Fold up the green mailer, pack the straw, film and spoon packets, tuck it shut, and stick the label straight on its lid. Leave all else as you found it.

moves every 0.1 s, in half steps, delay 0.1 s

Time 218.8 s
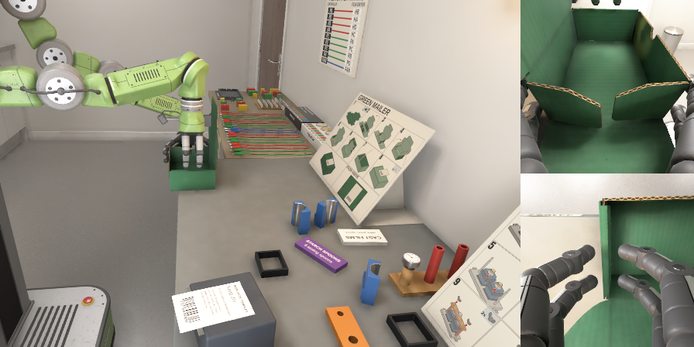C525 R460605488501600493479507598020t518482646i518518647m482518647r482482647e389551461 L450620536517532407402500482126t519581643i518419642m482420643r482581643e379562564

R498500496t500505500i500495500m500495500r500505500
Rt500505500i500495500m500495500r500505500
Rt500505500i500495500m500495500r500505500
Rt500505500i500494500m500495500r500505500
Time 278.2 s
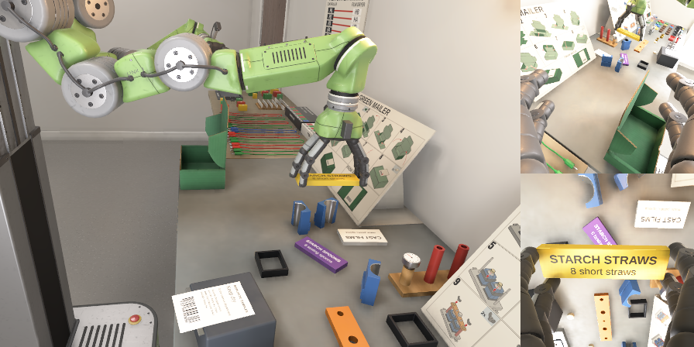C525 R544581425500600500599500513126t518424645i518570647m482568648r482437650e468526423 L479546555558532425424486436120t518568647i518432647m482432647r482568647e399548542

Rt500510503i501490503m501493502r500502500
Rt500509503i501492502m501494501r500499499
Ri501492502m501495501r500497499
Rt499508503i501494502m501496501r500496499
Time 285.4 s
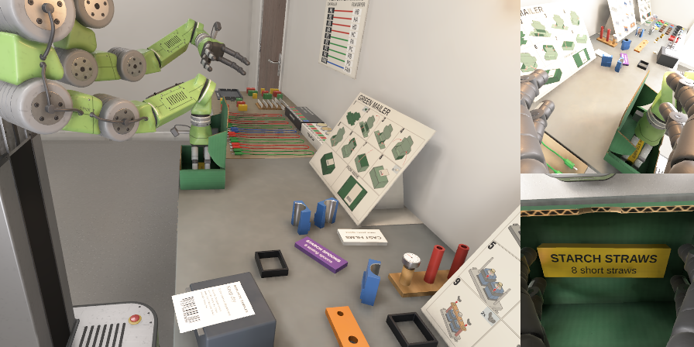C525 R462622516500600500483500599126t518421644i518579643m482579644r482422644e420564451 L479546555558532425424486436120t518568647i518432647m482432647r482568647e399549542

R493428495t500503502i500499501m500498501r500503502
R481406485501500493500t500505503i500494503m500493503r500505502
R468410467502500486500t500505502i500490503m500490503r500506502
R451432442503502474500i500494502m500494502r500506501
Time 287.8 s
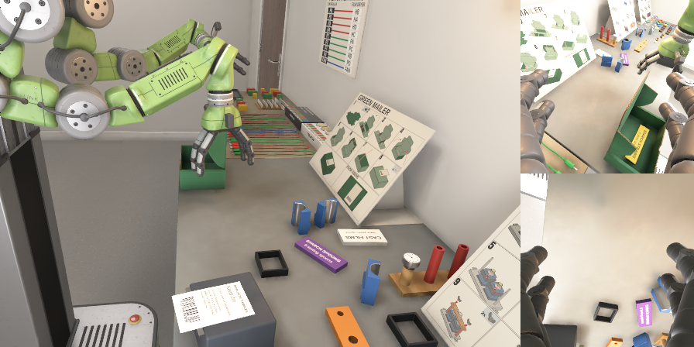C525 R489591460505600497589497546122t518431646i518569646m482569647r482431647e420553431 L479546555558532425425486436120t518568647i518432647m482432647r482568647e399549542

R607488523504538503500
R611490534505534502500
R612492541504528500500
R611492548504524498500
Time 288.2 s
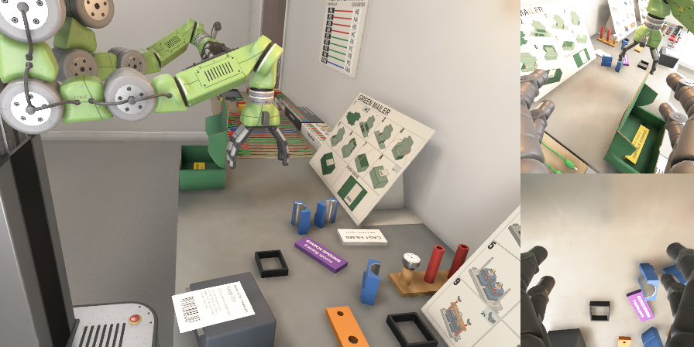C525 R509590466501600498597500525122t518431646i518569646m482569647r482431647e436547437 L479546555558532425425486436120t518568647i518432647m482432647r482568647e399549542

R608494551504522498500
R604494553504520498500
R598496550504518498500
R564494535503512496500
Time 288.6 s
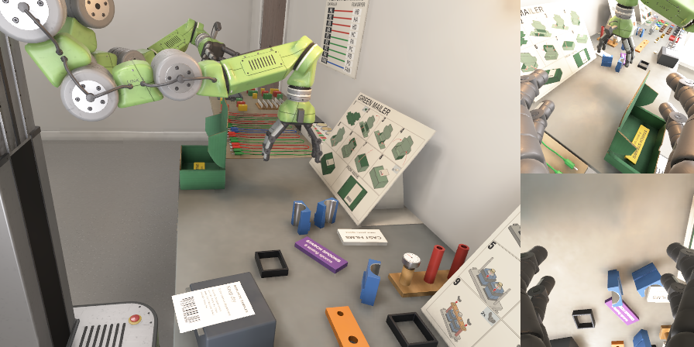C525 R531589476498600499600502509122t518431646i518569646m482569647r482431647e458536446 L479546555558532425425486436120t518568647i518432647m482432647r482568647e399549542

R525496514
hold
hold
hold
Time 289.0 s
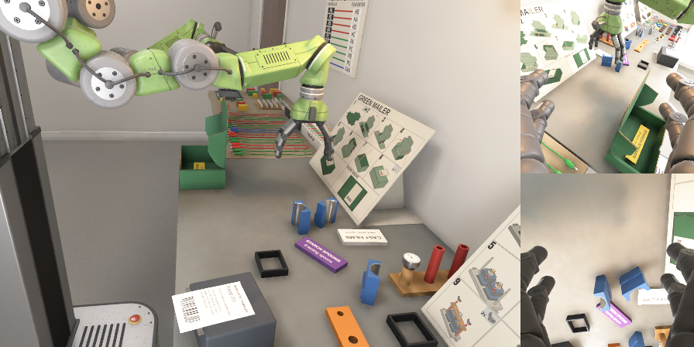C525 R537588479499600500600501505122t518431646i518569646m482569647r482431647e466531449 L479546555558532425424486436120t518568647i518432647m482432647r482568647e399548542

hold
B501498500
R500500500 B506490500
B512478499
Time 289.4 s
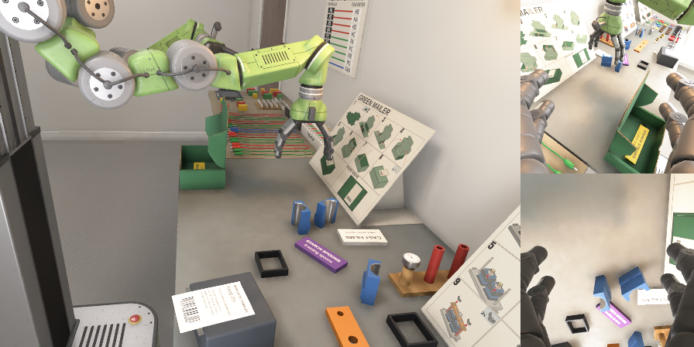C525 R537588479500600500600500506122t518431646i518569646m482569647r482431647e467531448 L479546555558531425424486436120t518568647i518432647m482432647r482568647e400548541

B519465499
B524454498
B528447498
B530442497
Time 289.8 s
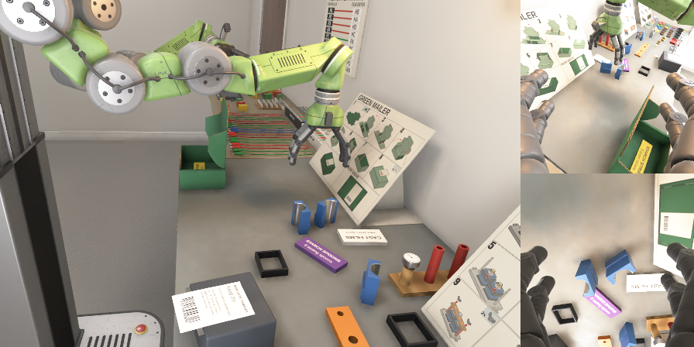C525 R550589462500600500600500505122t518431646i518569646m482569647r482431647e479531432 L492546538558532425424486436120t518568647i518432647m482432647r482568647e413549525

B531442497
B529445498
B526451498
B522459499
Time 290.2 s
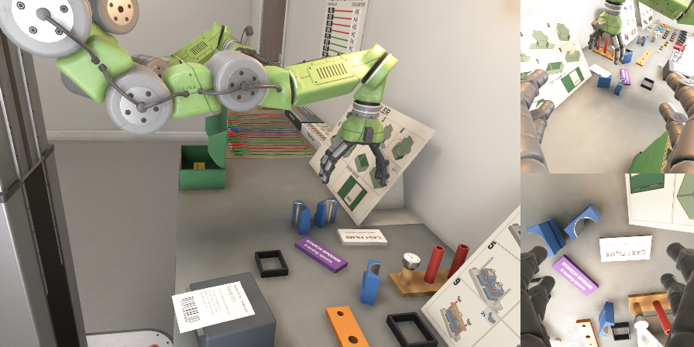C525 R566589441500600500600500504122t518431646i518569646m482569647r482431647e494531412 L509546517557532424424486437120t518568647i518432647m482432647r482568647e429548505

B516470499
B509483499
hold
hold
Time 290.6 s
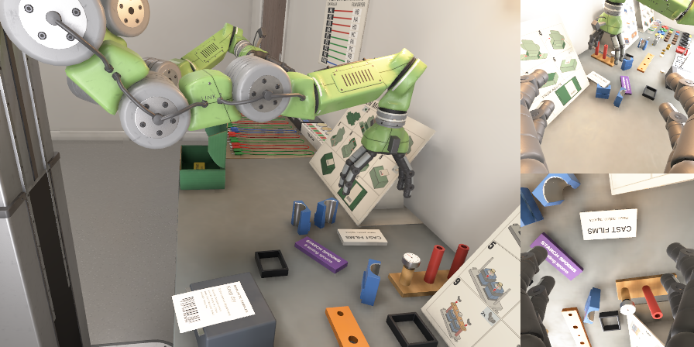C525 R572589432500600501600500504122t518431646i518569646m482569647r482431647e500531404 L515545508557532424424486437120t518568647i518432647m482432647r482568647e435548497

hold
hold
hold
hold
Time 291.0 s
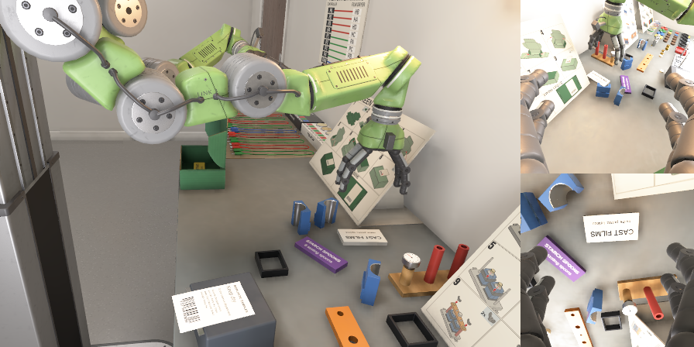C525 R571589434500600500600500504122t518431646i518569646m482569647r482431647e500531404 L514546510557531424424486437120t518568647i518432647m482432647r482568647e435548498

hold
hold
hold
R499536512500496500500
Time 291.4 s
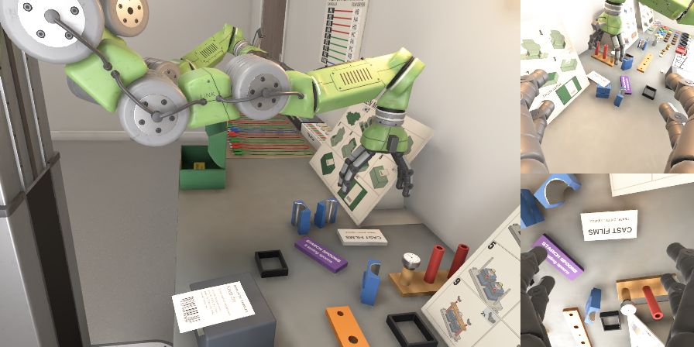C525 R572589433500600500600500504122t518431646i518569646m482569647r482431647e500531404 L515546509557532424424486437120t518568647i518432647m482432647r482568647e435548498

R504578521500492500500
R504604516
R504604507
R500602500501498497500
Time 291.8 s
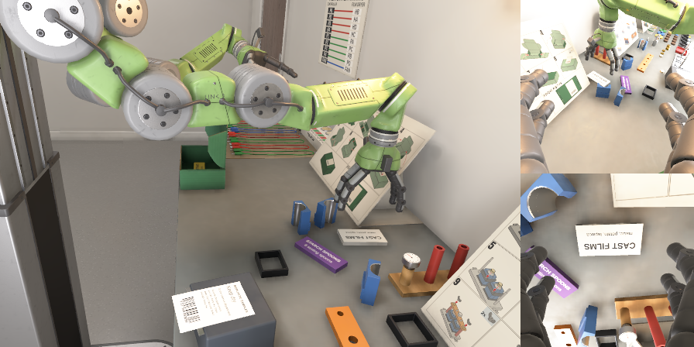C525 R572607437499600500600501507122t518431646i518569646m482569647r482431647e502538406 L514546510557532424424486437120t518568647i518432647m482432647r482568647e435549498

R498592496
R496572497
R498546496 L496498497
R497524499
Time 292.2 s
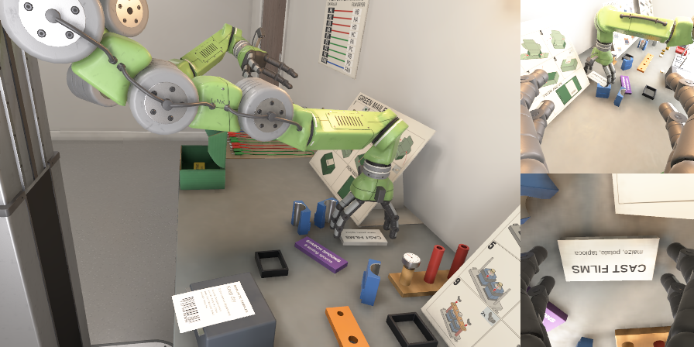C525 R572622437500600500600500508122t518431646i518569646m482569647r482431647e503542407 L514546510557532424424486437120t518568647i518432647m482432647r482568647e435548498

R498508496
hold
Rt500503500i500497500m500498500r500502500
Rt500509500i500491500m500492500r500508500
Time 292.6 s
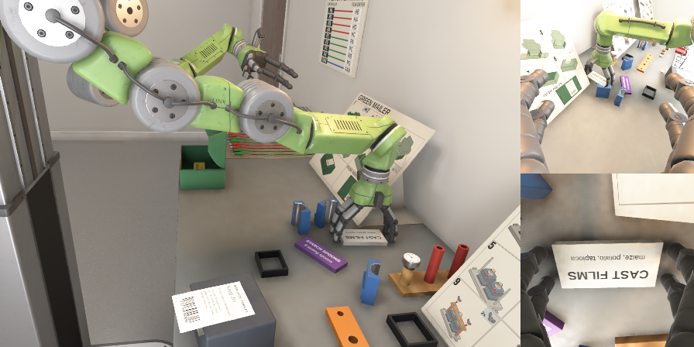C525 R573623437500600500600500508120t518432646i518568647m482568647r482431647e503543407 L514546510557532424424486437120t518568647i518432647m482432647r482568647e435549498

Rt500507501i500498501m500498501r500503501
Rt500504501i500493502m500493502r500507502
Rt500509502i500483503m500483503r500516503
Rt500516502i500472502m500473502r500527502
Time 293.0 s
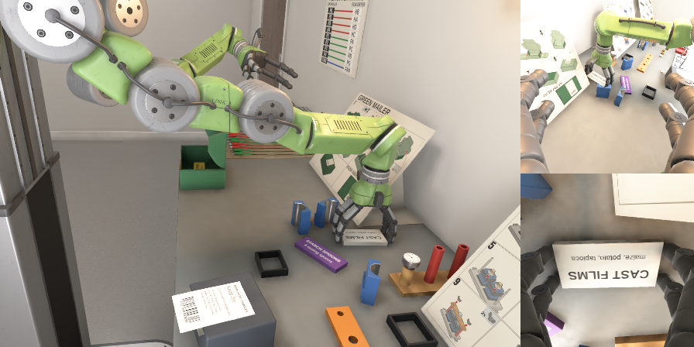C525 R573623437500600500600500508106t518439647i518561648m482561648r482439648e503543407 L514546510557532424424486437120t518568647i518432647m482432647r482568647e435549498

Rt500517501i500475501
Ri500477501m500478501
R496496497
R496478497i500476501m500477501
R496456497
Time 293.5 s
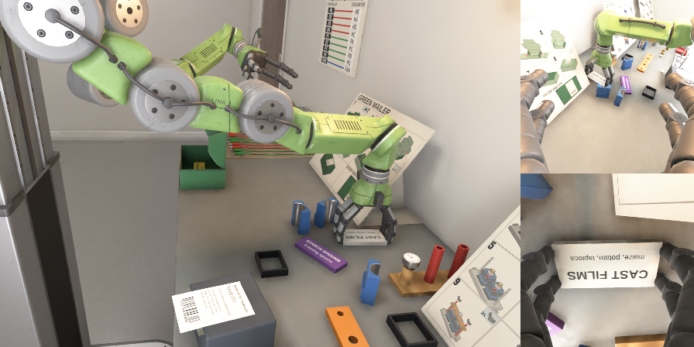C525 R572623437500600500600500508104t518440647i518560648m482560648r482440648e503543407 L514546510557532424424486437120t518568647i518432647m482432647r482568647e435549498

R497432499e494488496
R496420497e496482497
R496408497e501476502
R496404497
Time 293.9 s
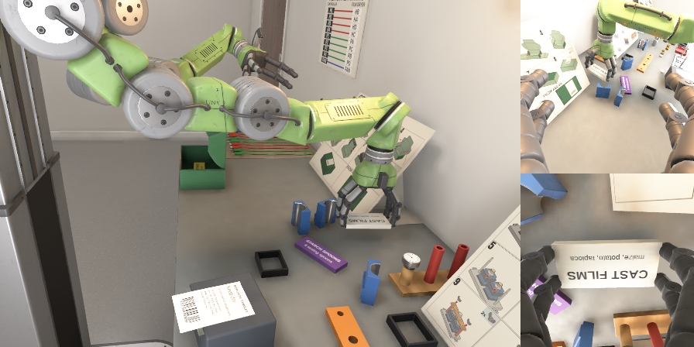C525 R573609437501600500600499508104t518440647i518560648m482560648r482440648e501541406 L514546510557532424424486437120t518568647i518432647m482432647r482568647e435548497

R496404497
R499408498
R499440498
R496474497
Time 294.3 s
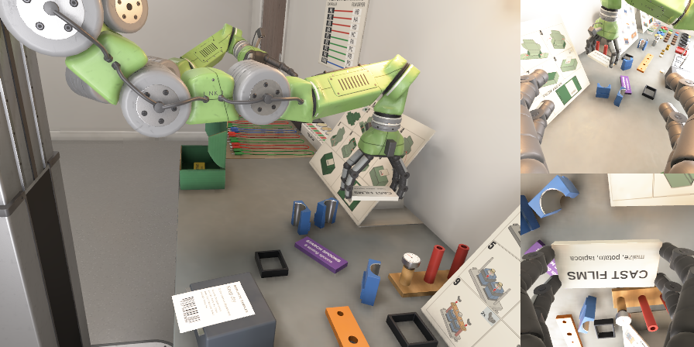C525 R573590437501600500600499508104t518440647i518560648m482560648r482440648e501533406 L514546510557532424424486437120t518568647i518432647m482432647r482568647e435547497

hold
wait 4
R496498497
hold
hold
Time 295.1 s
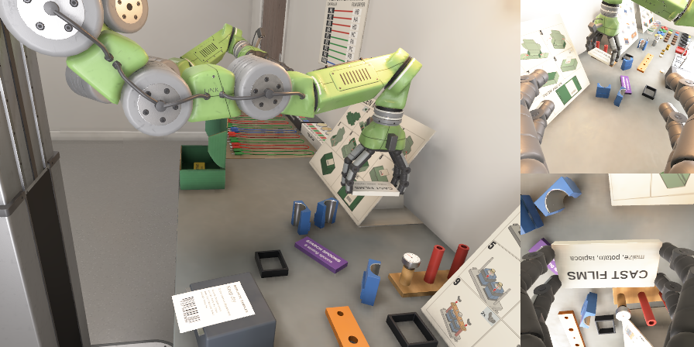C525 R572589437500600500600500508104t518440647i518560648m482560648r482440648e501532406 L514546510557532424424486437120t518568647i518432647m482432647r482568647e434547497

B498503500
B491512500
B482526500
B474538500
B469545500
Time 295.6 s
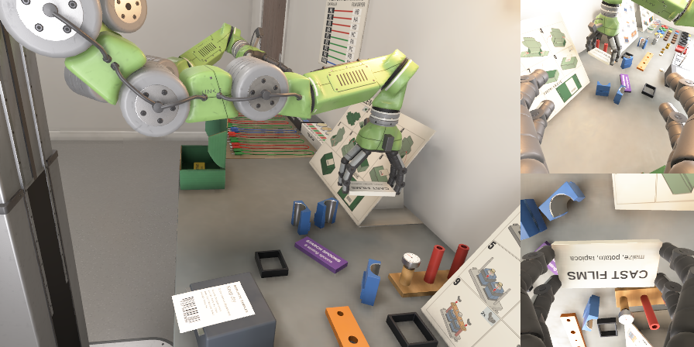C525 R570590439499600501600500508104t518440647i518560648m482560648r482440648e497532410 L512546512557533424424486437120t518568647i518432647m482432647r482568647e430547501

B466548500
B468545500
B474537500
B483524500
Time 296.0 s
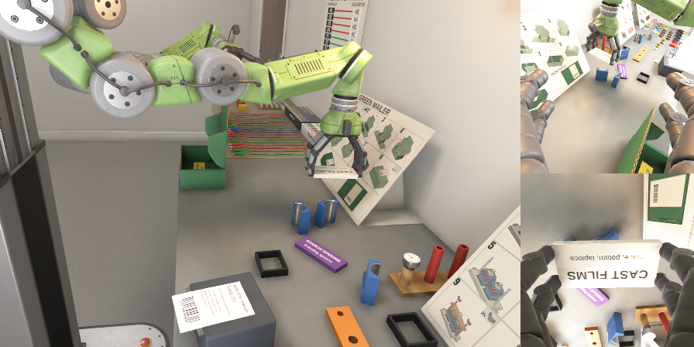C525 R549589460501600500600499508104t518440647i518560648m482560648r482440648e478532430 L491546533557531424424486437120t518568647i518432647m482432647r482568647e411547521

B492511500
R506504486 B497509501
B498518502
B497526502
